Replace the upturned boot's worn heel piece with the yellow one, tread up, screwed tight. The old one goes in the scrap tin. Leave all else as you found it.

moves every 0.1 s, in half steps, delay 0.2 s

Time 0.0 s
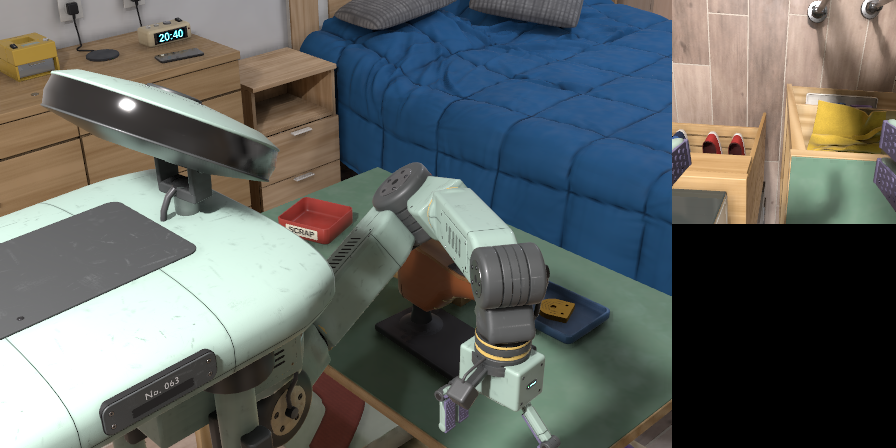C528 R542690458500600500431500573120e523650544

hold
B502502500
B507508500
B514516500
B520524500
B526531500
B530536500
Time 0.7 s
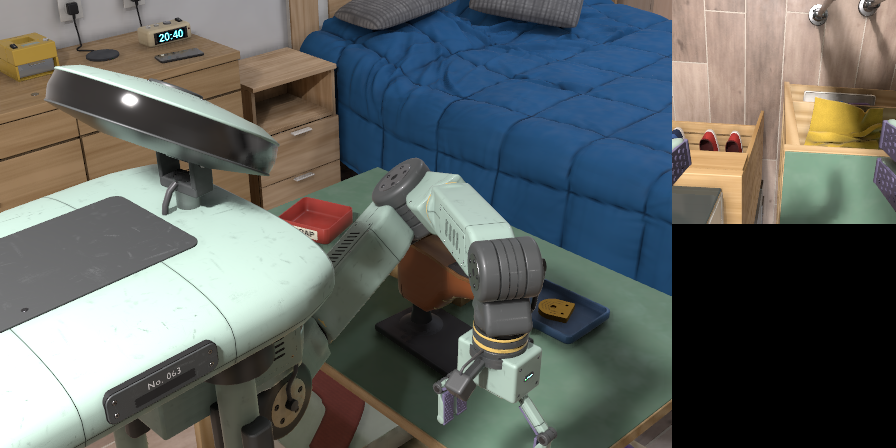C528 R541690465500600500431500573120e523650551

B533539500
B534540500
B533539500
B531536500
B527532500
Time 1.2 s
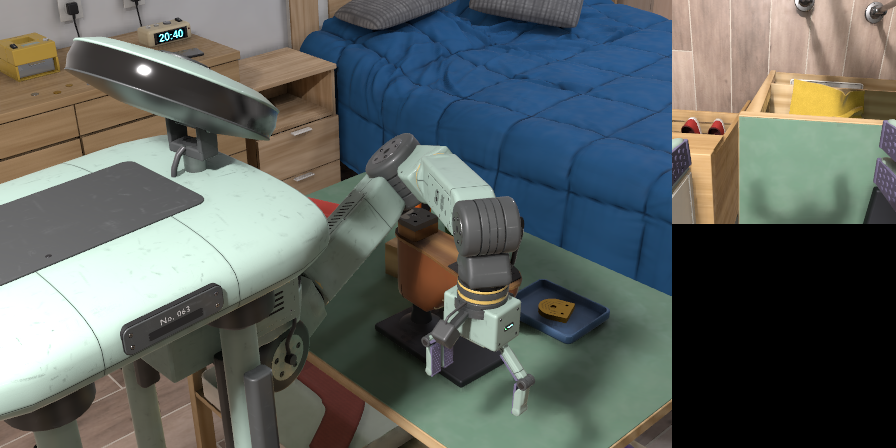C528 R540690491500600500431500573120e521650578

B521526500
B516519500
B510511500
hold
hold
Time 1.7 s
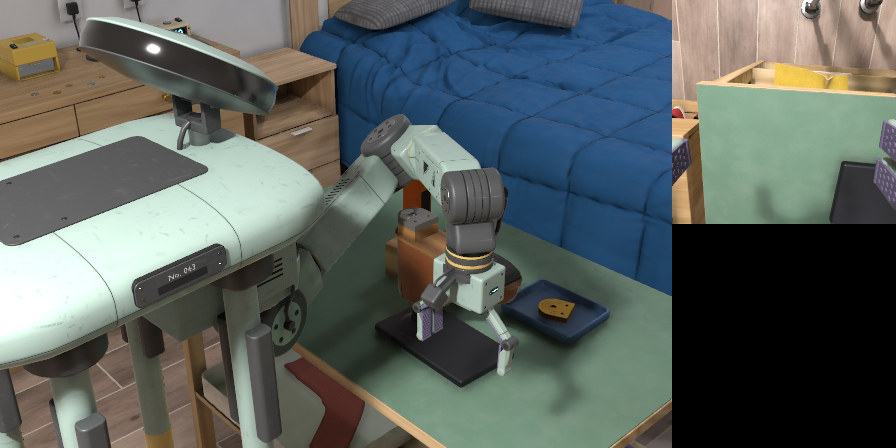C528 R539690508500600500431500573120e520650594

hold
hold
hold
R495492525500498500460
R490482554498496501460
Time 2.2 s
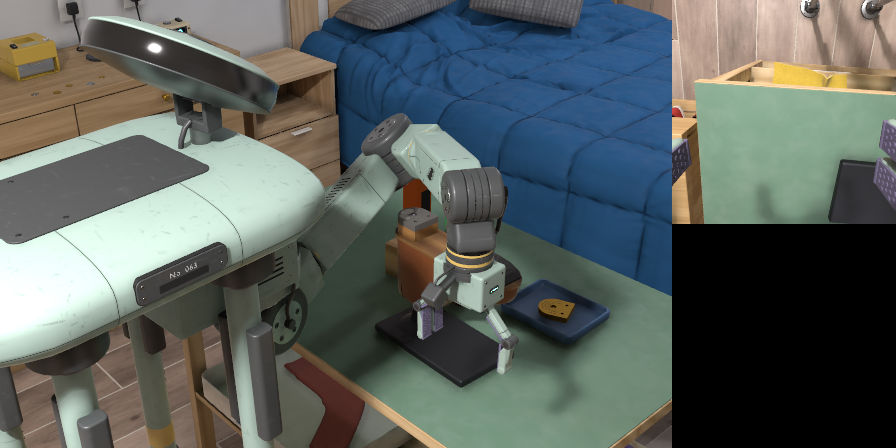C528 R539690508500600500431500573120e520650594

R484474585497488503460
R481472598495478504460
R479470604492466506460e404522565
R477468609490456510468e374502561
R479468607488450510500e367500551
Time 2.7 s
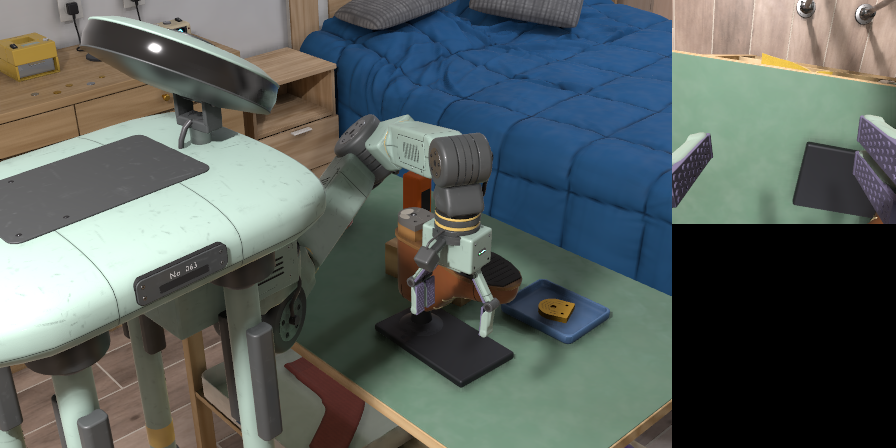C528 R535684529498600496421501561089e503656609

R479468604485448510500e364500538
R480470609481446508500e361504528
R480472606481448505500e372510516
R482474605480450504500e376504503
R482474608478450502500e387508497
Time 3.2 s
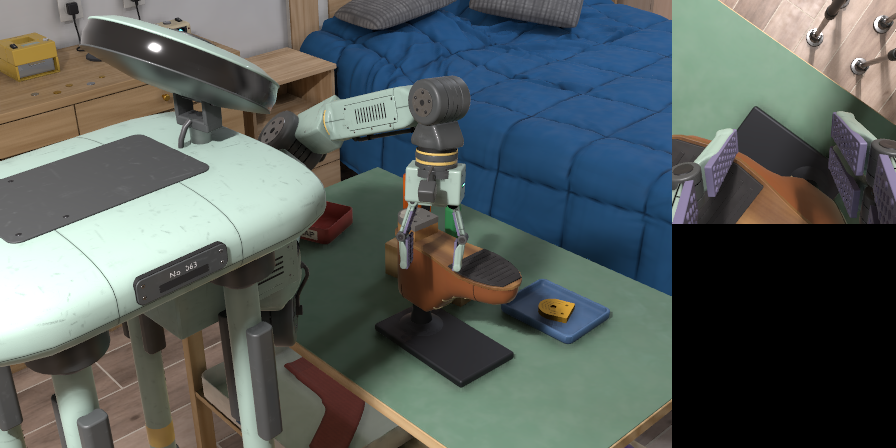C528 R530676557497598478402501519066e468657619

R480474609477452500500e393504489
R480476609476456499500e405506484
R483480609476458496500e422514486
R483482609477460493500e442528493
R484486608475462492500e446518487
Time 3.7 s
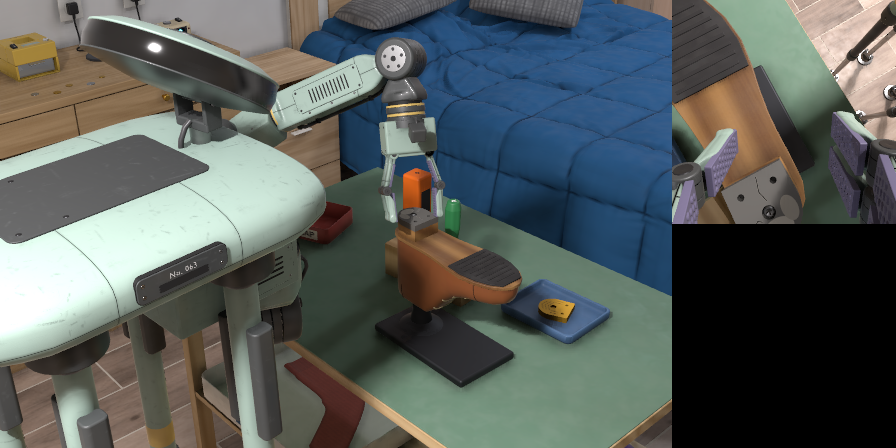C528 R525669585510590458403500477066e441660616

R484490608477464490500e448508483
R484494611477466488500e457518488
R486502609476468486500
R485512612475468485500
R489518607478472482500
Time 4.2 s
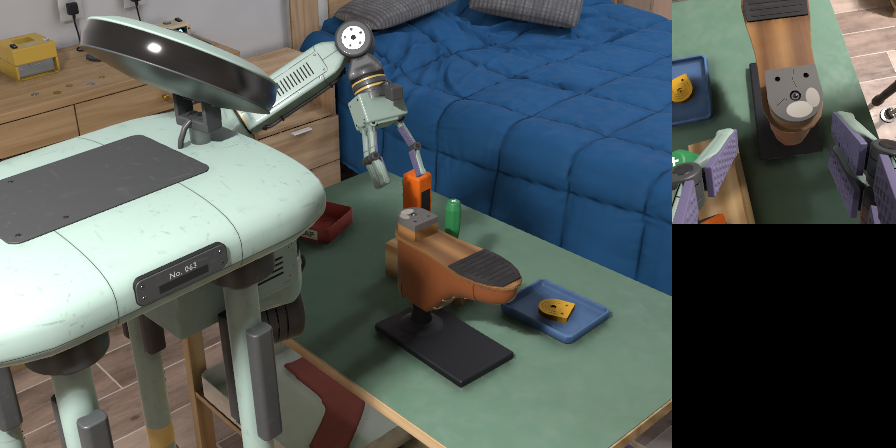C528 R521667614534577446415500447066e430666614

R489530607479474481500
R491544603481478482500
R493558593486484486500e509546511
R496566583491490489500
R500562567496494495500
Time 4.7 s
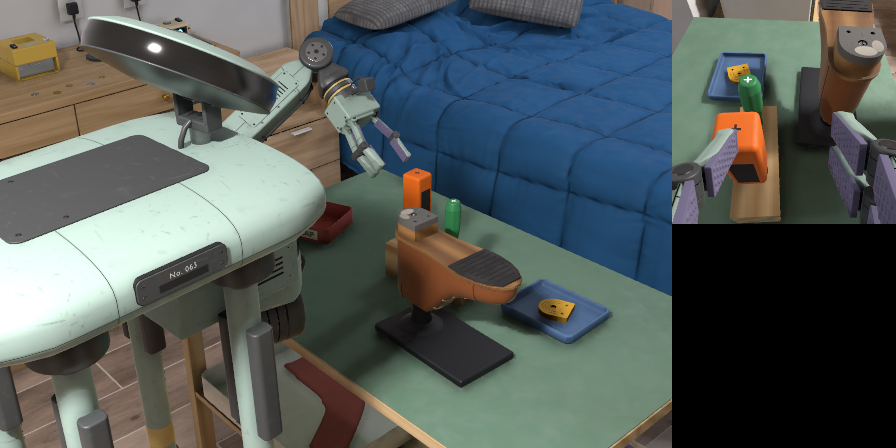C528 R518676641556559442428500430066e429680617

R501550546499498498500
R502526522
R502510506
hold
hold
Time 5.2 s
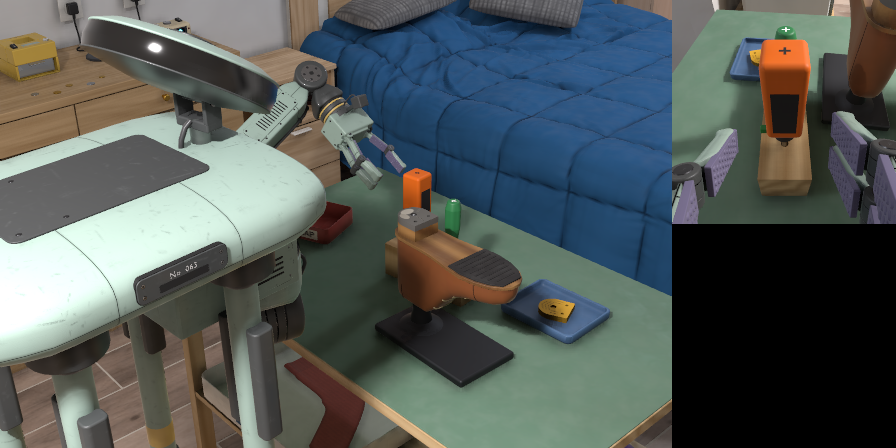C528 R518686652559556442430500428066e433685618

hold
hold
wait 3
R513510487500500500490
R524522475
R532530466
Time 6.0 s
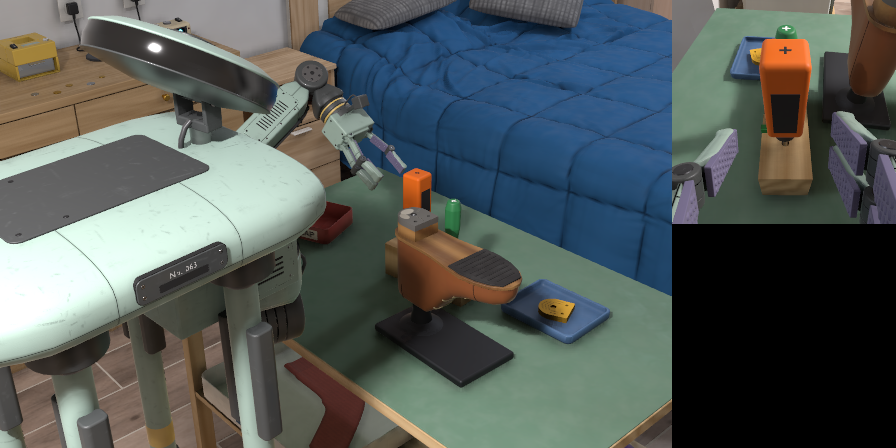C528 R519687651559556442430500428065e433686618

R534534465
R535532467
R533530468
R532530469
R530528470e500514500
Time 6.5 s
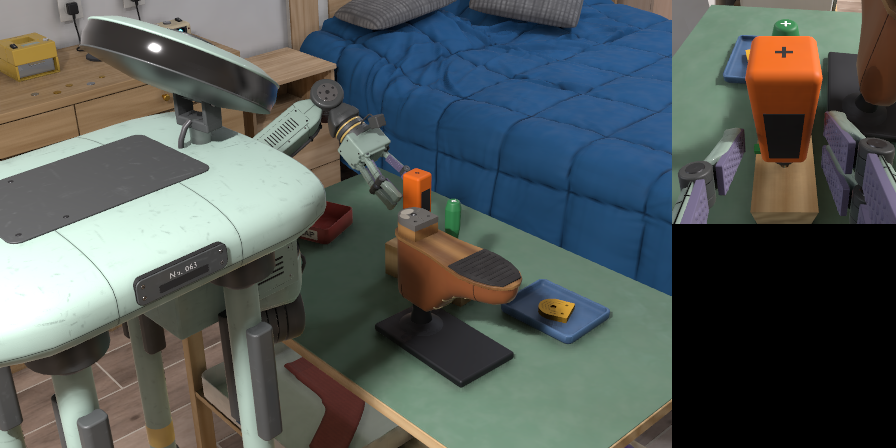C528 R527695642559556442430500428056e431692618

R527526473e500512500
R522520477e499514498
R513512487e500506500
hold
hold
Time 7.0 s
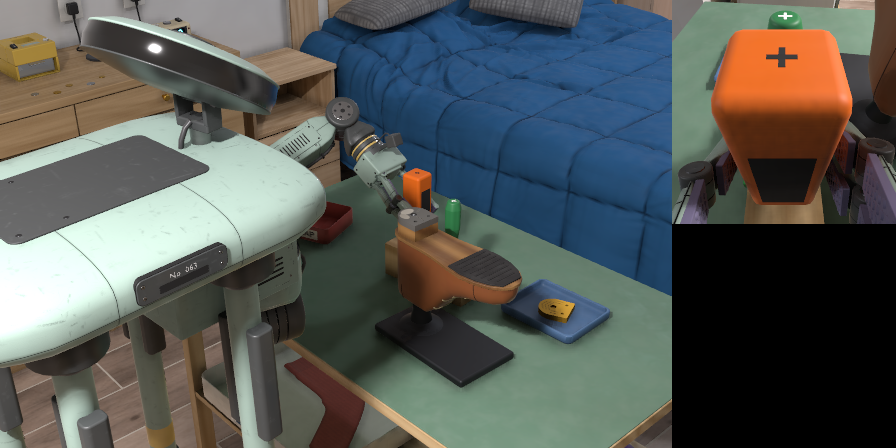C528 R534701636559556442430500428056e431696617

R498500501500500500460
R500500500500500500460
R500500500500500500460
R500500500500500500460
R500500500500500500460
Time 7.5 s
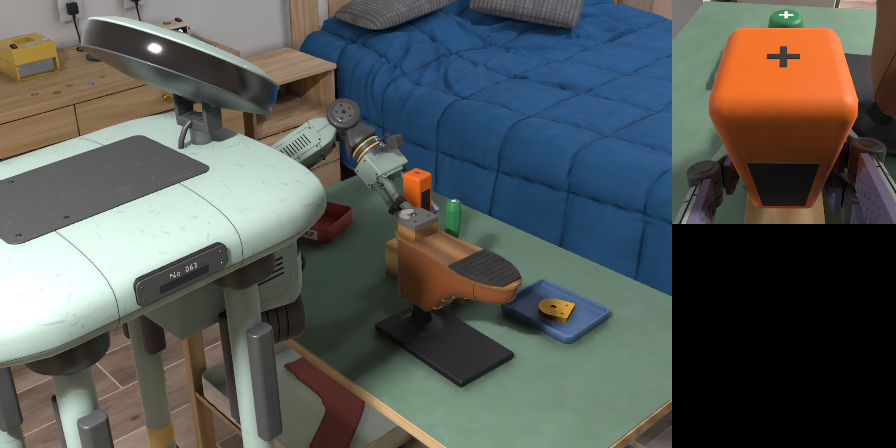C528 R534701636559556442430500428042e431696617

R500500500500500500490
R500500500500500500490
R500500500500500500490
R500496500
R500474500
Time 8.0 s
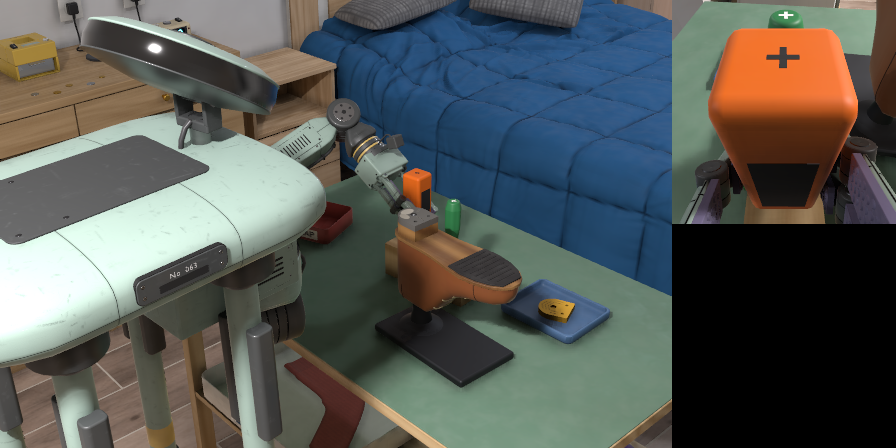C528 R534701636559556442430500428041e431696617

R498446501
R498420501
R500410500
R501398494499502498500
R503394487
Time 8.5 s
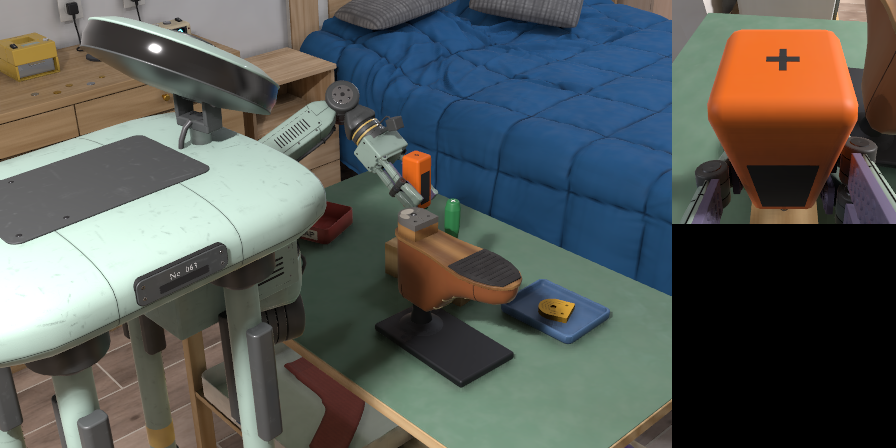C528 R534687636559556442430500428041e433688619

R506392472500506500500e523436502
R510394458500508500500e524434501
R510404446500510500500e523444500
R511408437499512498500e520452496
R509416428499514498500e520456496
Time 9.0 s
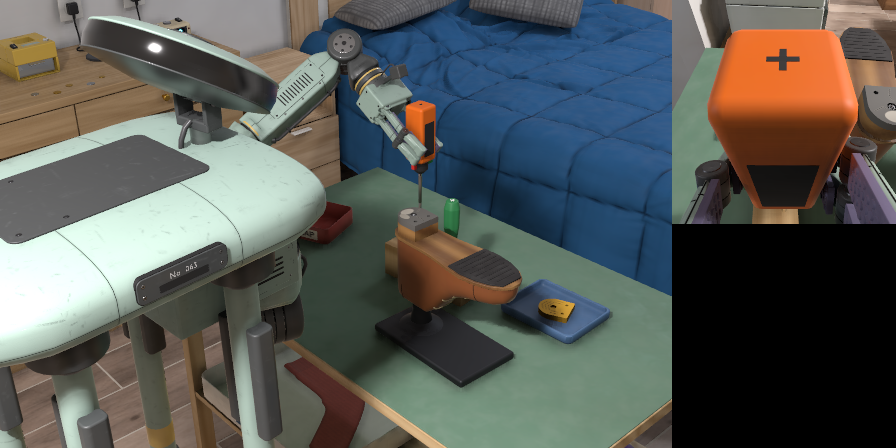C528 R535660628556556439426500433041e439672619

R506420418499514498500e516458495
R501432412500516500500e509466492
R494444404500516500500e505472493
R487460398500516500500e491484492
R477476398497514500500e478496492
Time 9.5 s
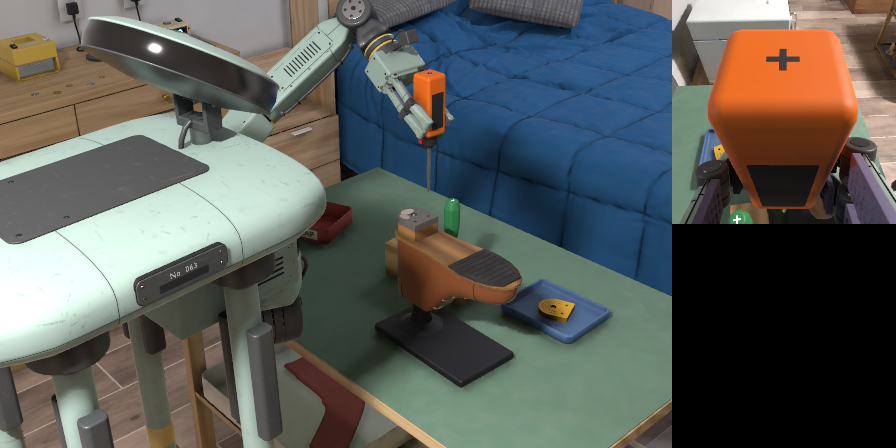C528 R536641606547556432418500443041e442662617

R473492419497510500500
R475502441
R486504470
R495500491
hold
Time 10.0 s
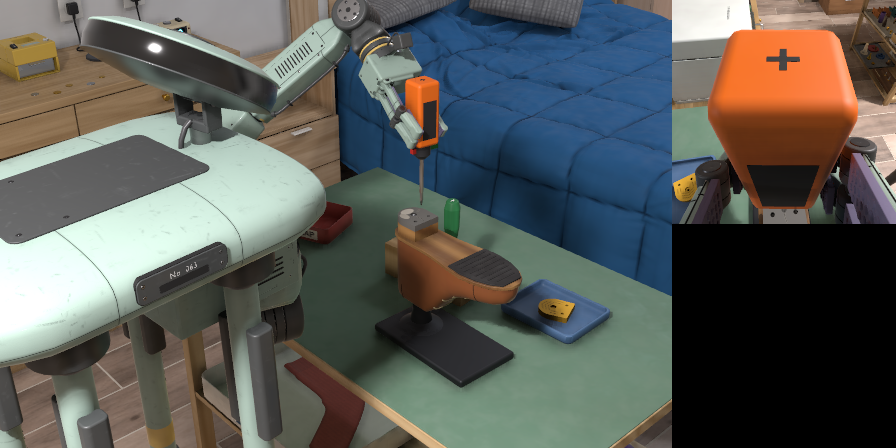C528 R530638587543556429414500449041e436662616

hold
hold
R493504516
R486510530
R487522529
R493530516
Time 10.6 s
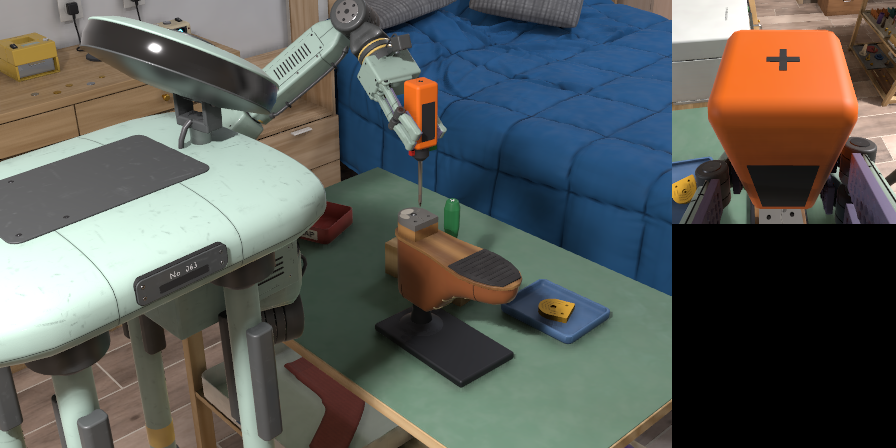C528 R530639589542556429414500449041e436664616

R498528507
R498522504e489512499
R498520501e492510499
R500520500e490506498
Re494506499
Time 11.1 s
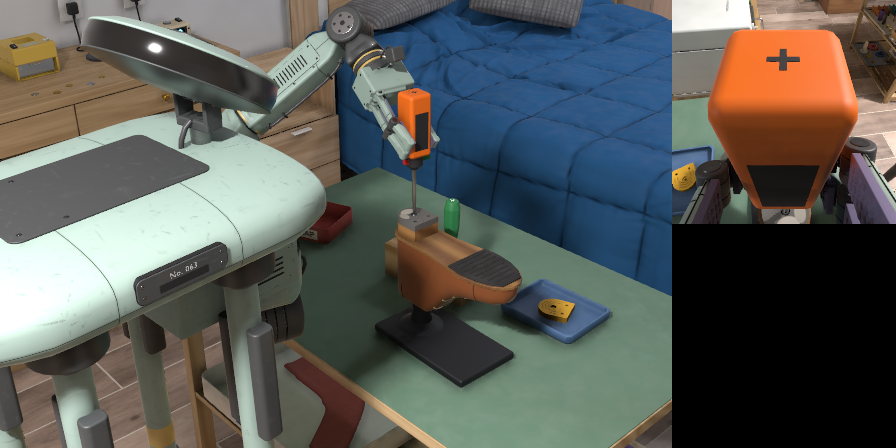C528 R528645592543555428414500449041e434668616

R503518500
hold
hold
hold
hold
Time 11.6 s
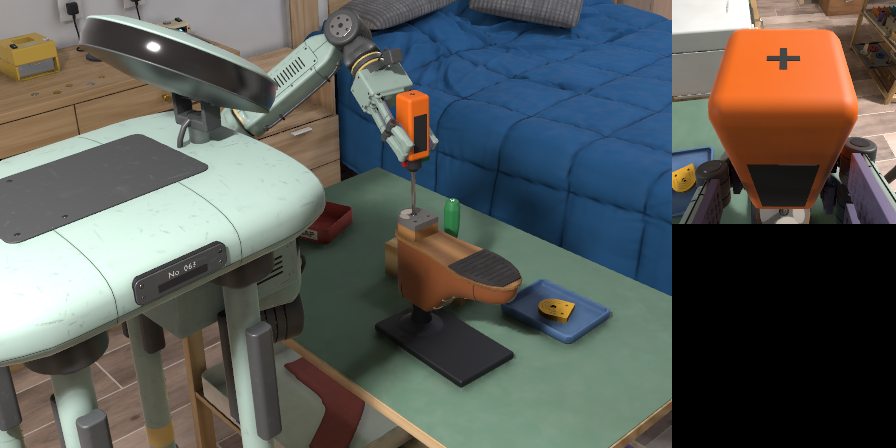C528 R528645592543555428414500449041e433668616

hold
hold
hold
hold
R504520502
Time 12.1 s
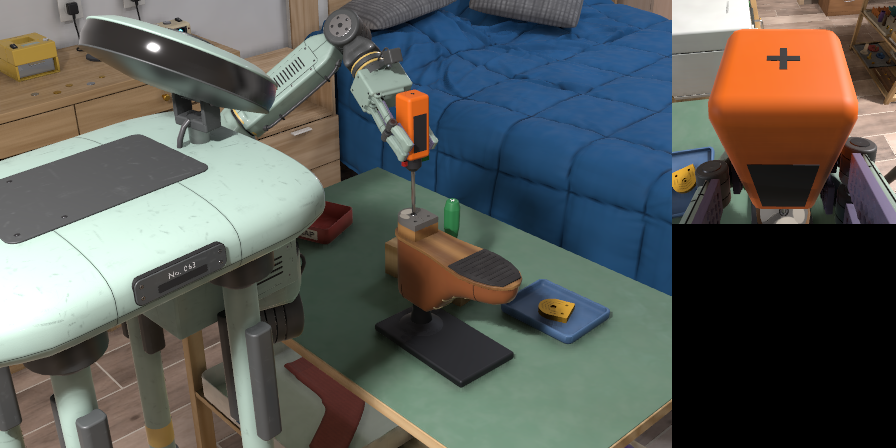C528 R528645592543554428414501449041e433668616

hold
R504520502
hold
hold
R504520502
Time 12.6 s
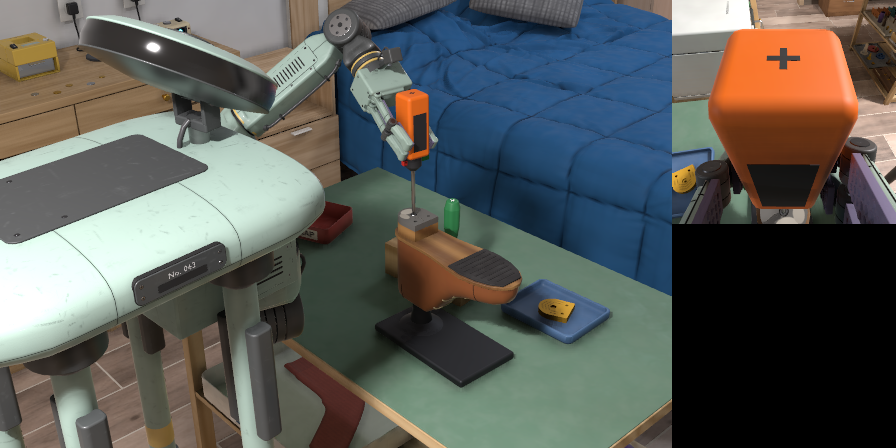C528 R528645592543554428414500449041e433668616

hold
hold
hold
R504520502
hold
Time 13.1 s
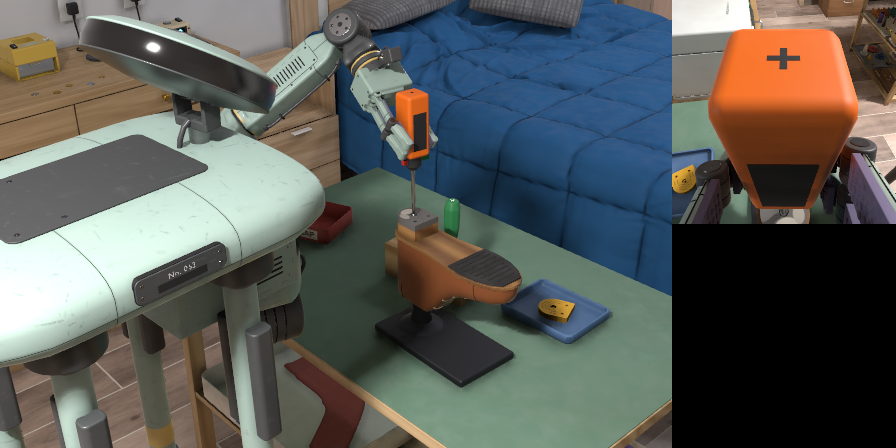C528 R527645592543554428414500449041e433668616

hold
hold
R506520501
hold
hold
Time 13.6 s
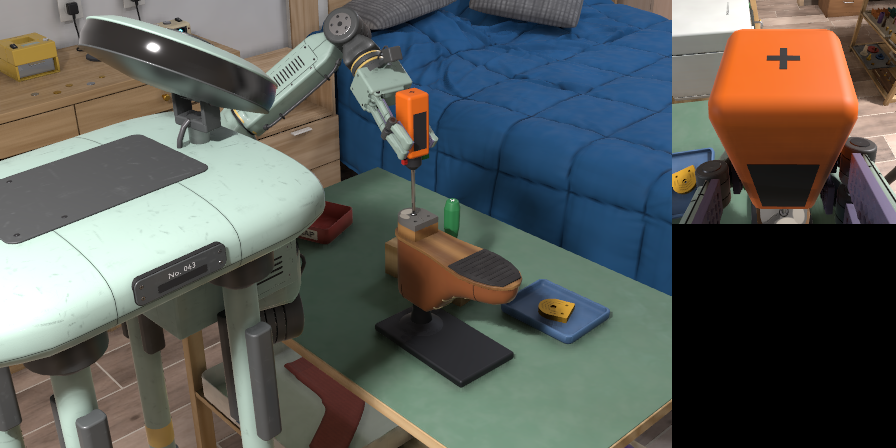C528 R527645592543554428414500449041e433668616

R504520502
hold
hold
hold
hold
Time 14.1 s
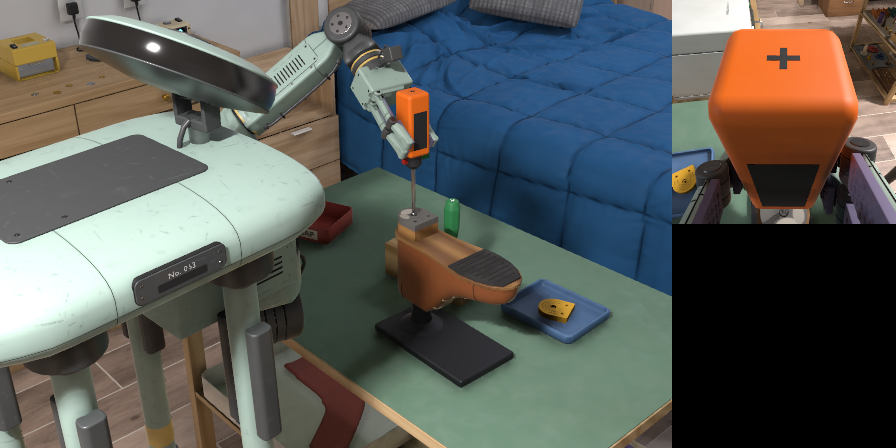C528 R528644592543554428414500449041e434668616

hold
hold
R503522500
hold
hold
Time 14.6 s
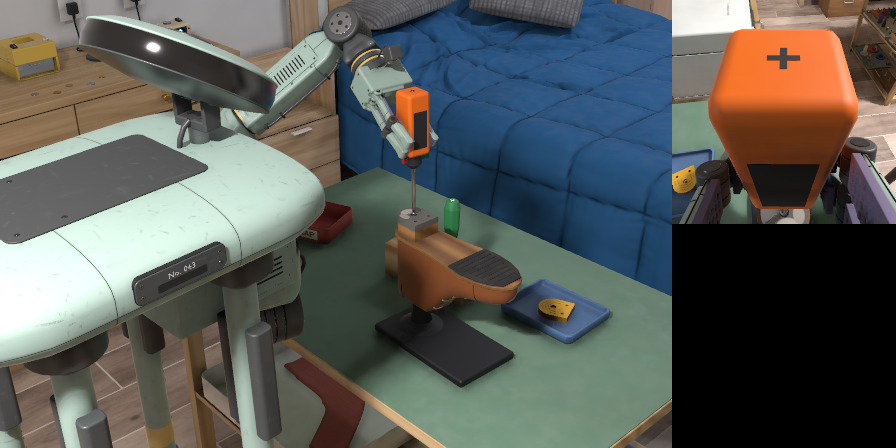C528 R528644592543554428414500449041e434668616

hold
hold
hold
hold
hold
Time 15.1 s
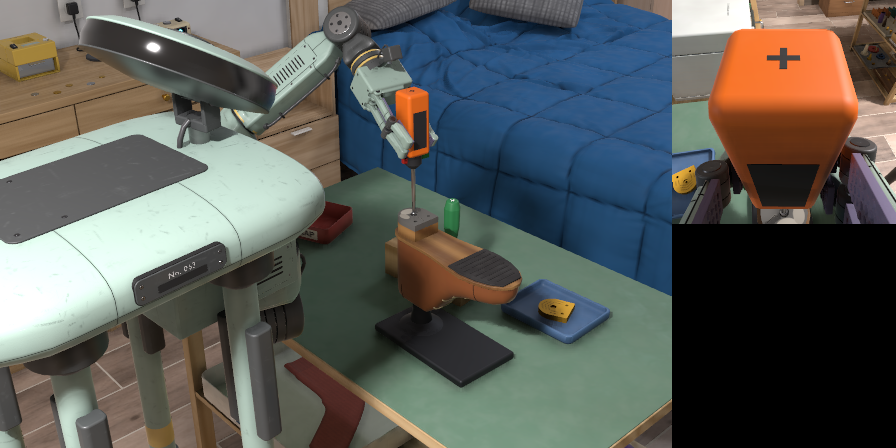C528 R528644592543554428414501449041e433668616

hold
hold
hold
hold
hold
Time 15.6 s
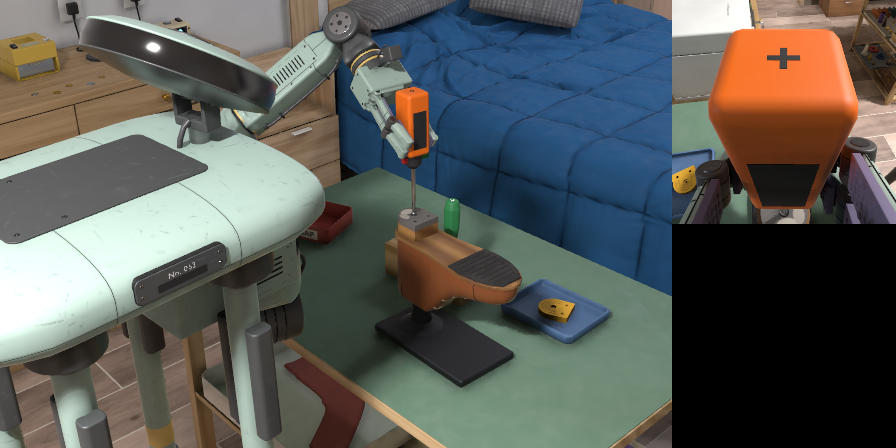C528 R528644592543554428414501449041e433668616

hold
hold
hold
hold
hold
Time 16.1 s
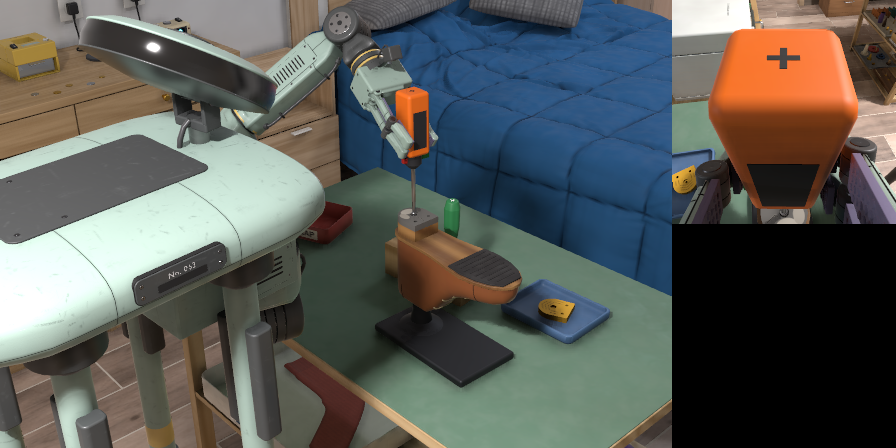C528 R528644592543554428414501449041e433668616

hold
hold
hold
hold
hold
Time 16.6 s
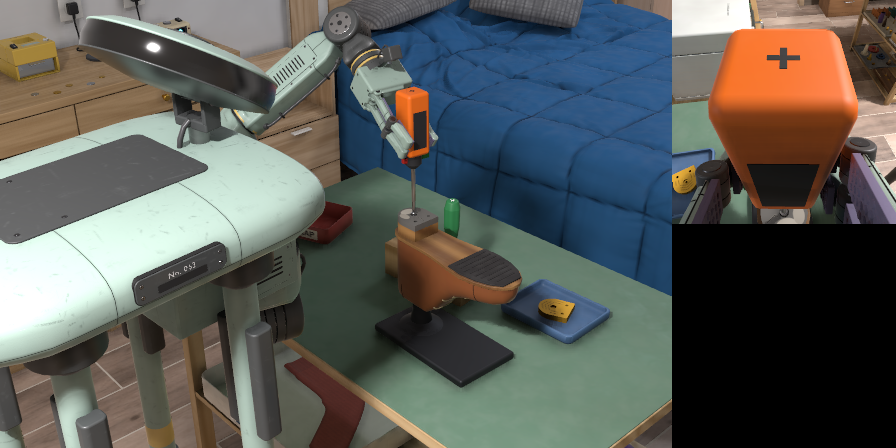C528 R528644592543554428414501449041e433668616

hold
hold
hold
hold
hold
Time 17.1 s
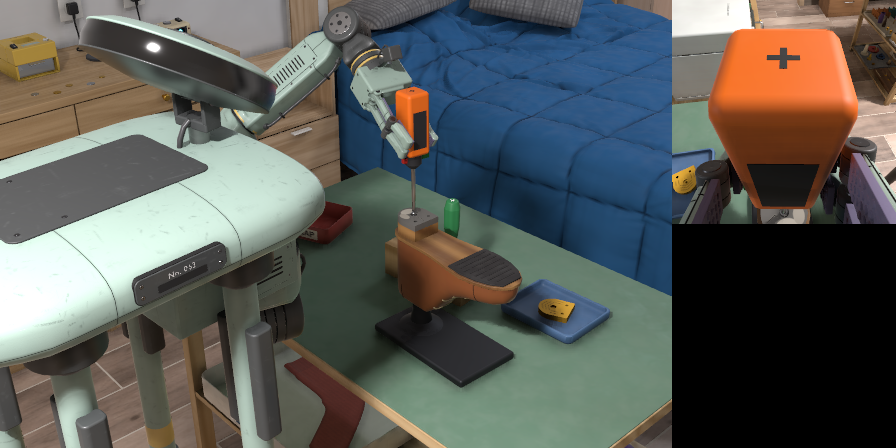C528 R528644592543554428414501449041e433668616

hold
hold
hold
hold
hold
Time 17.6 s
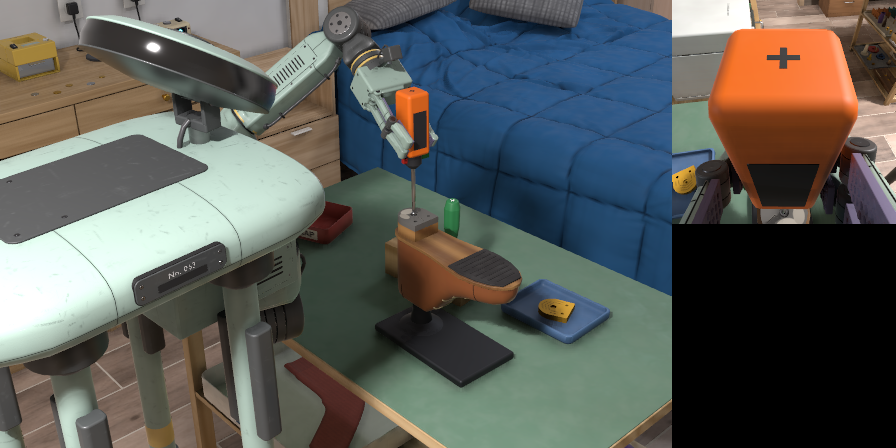C528 R528644592543554428414501449041e433668616

hold
hold
hold
hold
hold
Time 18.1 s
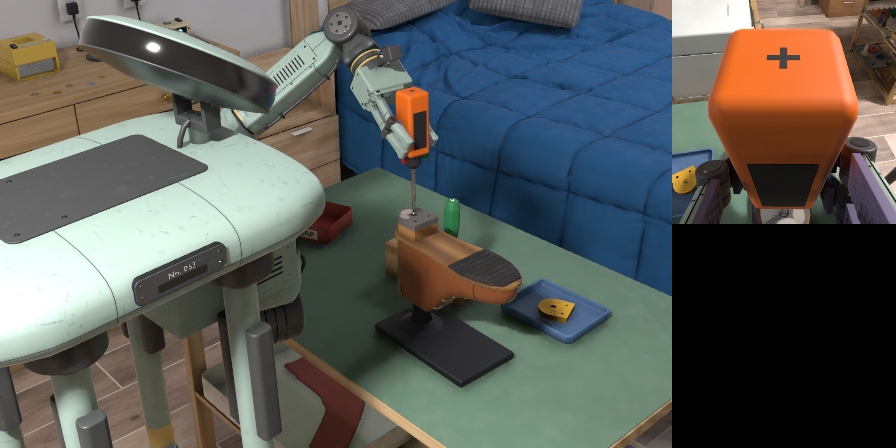C528 R528644592543554428414501449041e433668616

hold
hold
hold
hold
hold
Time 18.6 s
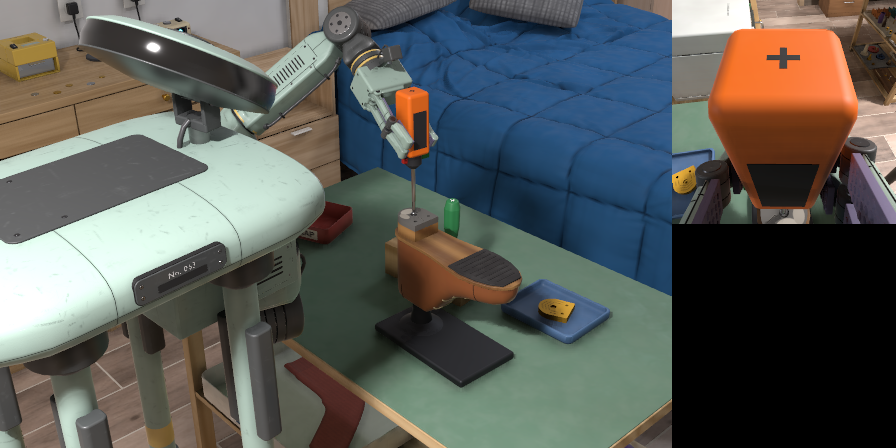C528 R528644592543554428414501449041e433668616

hold
hold
hold
hold
hold
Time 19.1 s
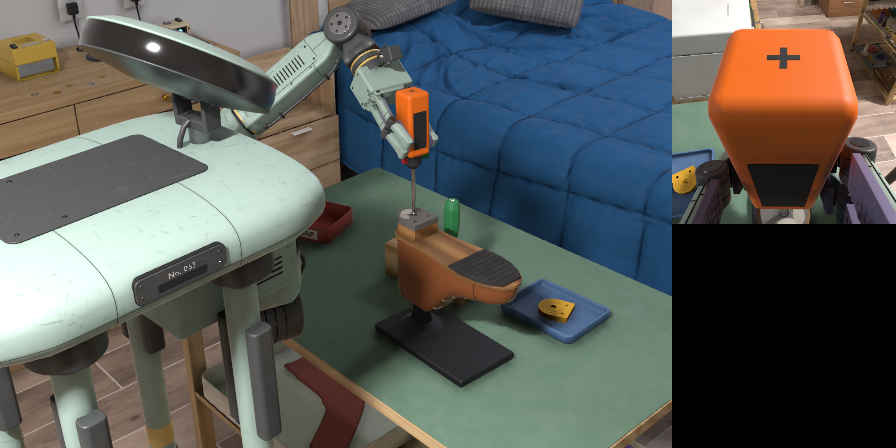C528 R528644592543554428414501449041e433668616

hold
hold
hold
hold
hold
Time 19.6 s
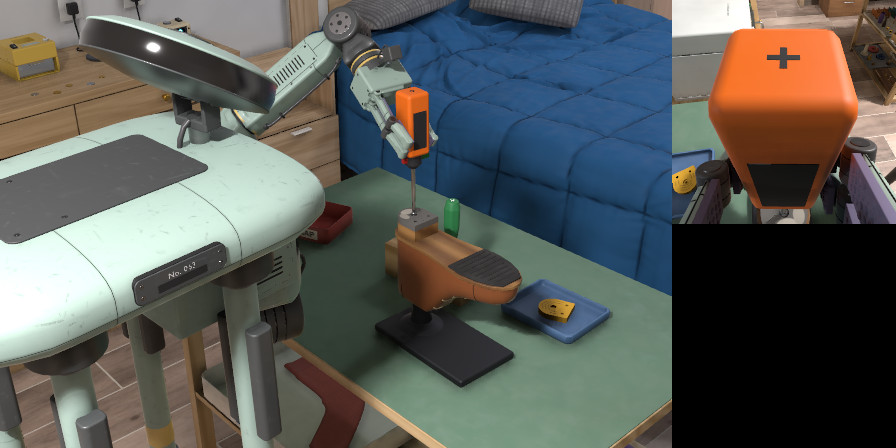C528 R528644592543554428414501449041e433668616

hold
hold
hold
hold
hold
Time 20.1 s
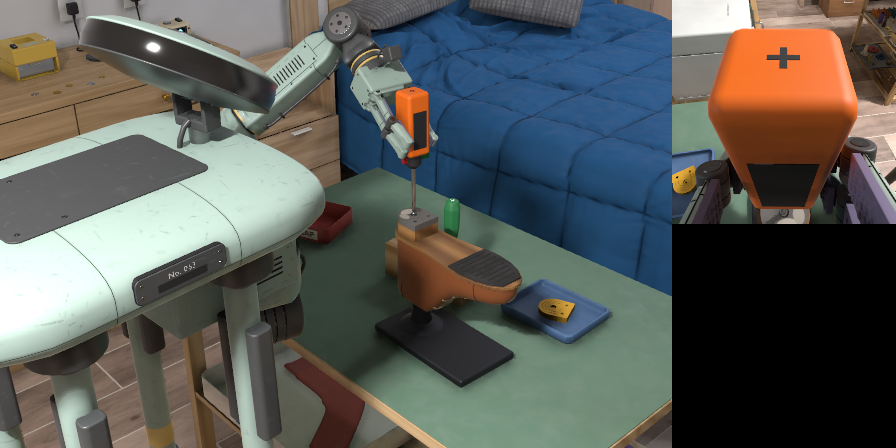C528 R528644592543554428414501449041e433668616

hold
hold
hold
hold
hold
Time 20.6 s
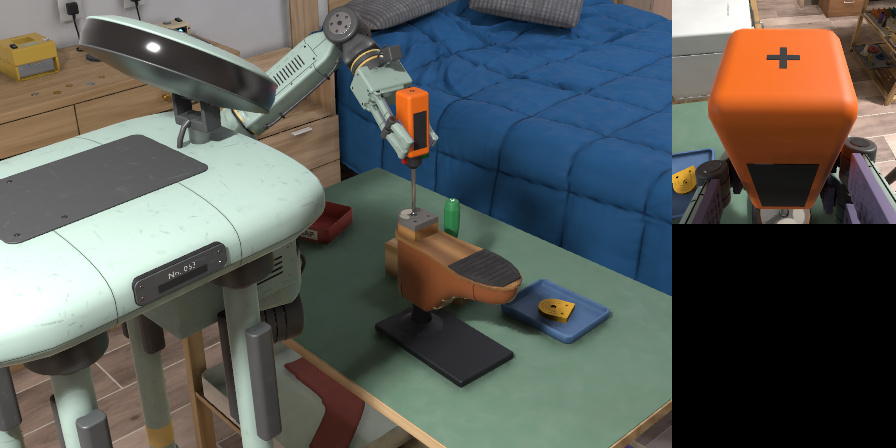C528 R528644592543554428414501449041e433668616

hold
hold
hold
hold
hold
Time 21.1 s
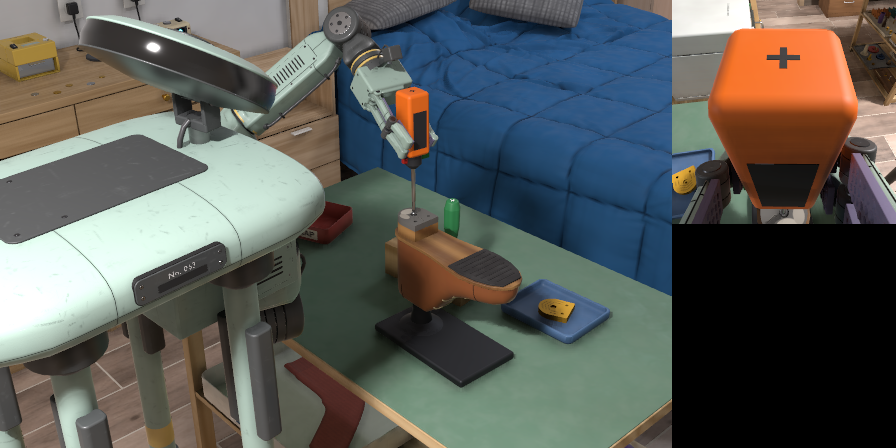C528 R528644592543554428414501449041e433668616

hold
hold
hold
hold
hold
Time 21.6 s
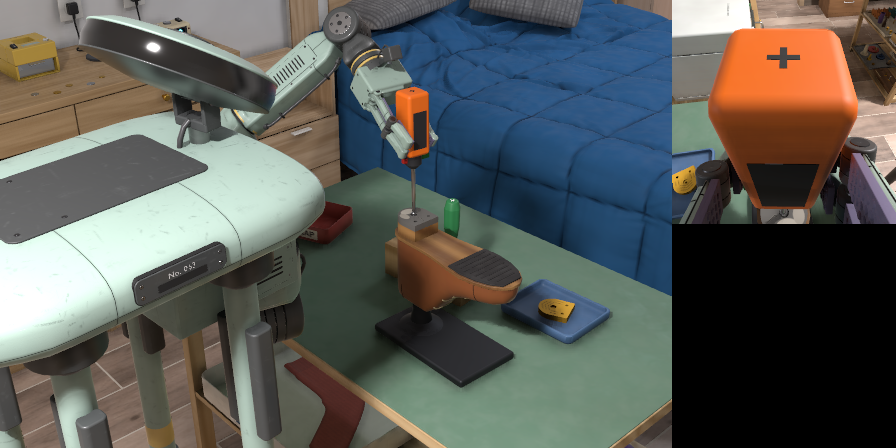C528 R528644592543554428414501449041e433668616

hold
hold
hold
hold
hold
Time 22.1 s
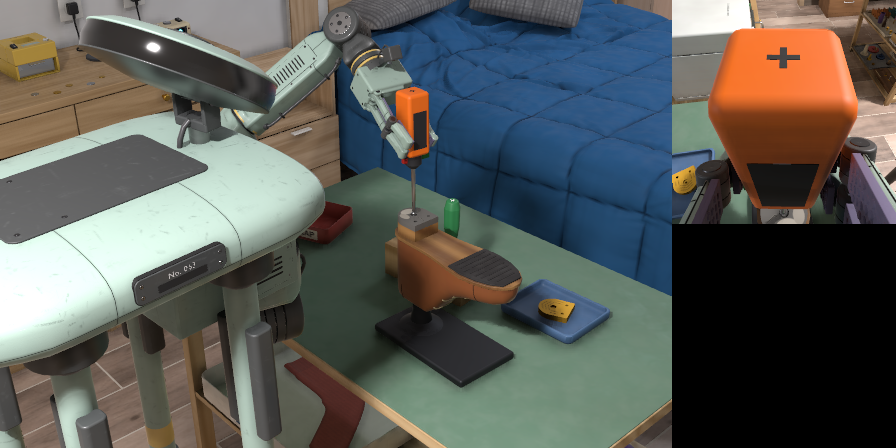C528 R528644592543554428414501449041e433668616

hold
hold
hold
hold
hold
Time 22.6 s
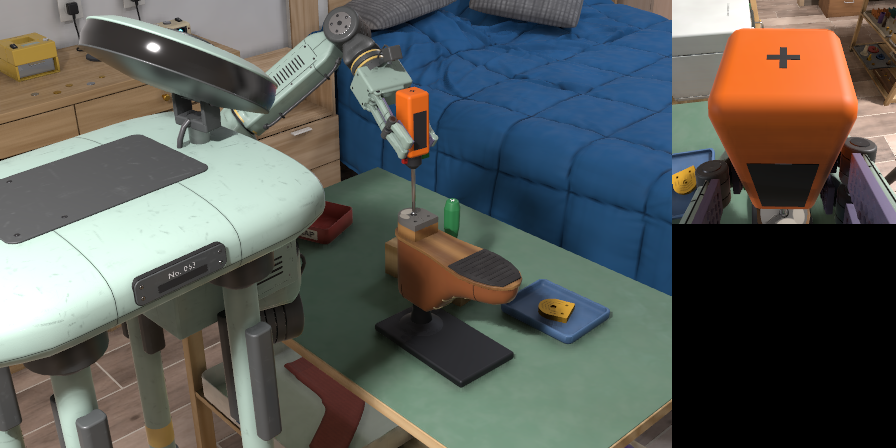C528 R528644592543554428414501449041e433668616

hold
hold
hold
hold
hold
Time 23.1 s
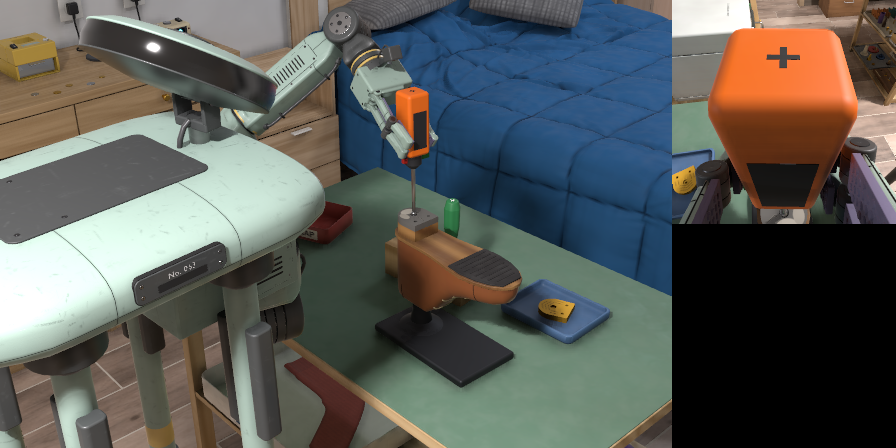C528 R528644592543554428414501449041e433668616

hold
hold
hold
hold
R503510500
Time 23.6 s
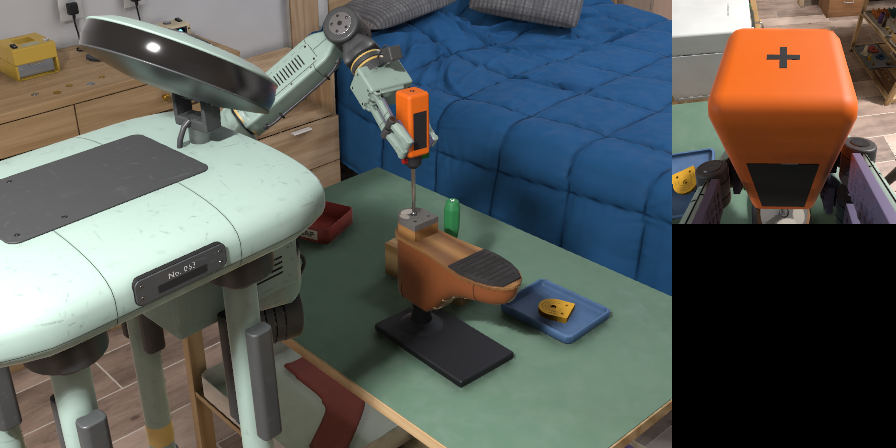C528 R528644592543554428414501449041e433668616

R503500497
R502486496
R498472491
R489462473
R478468456
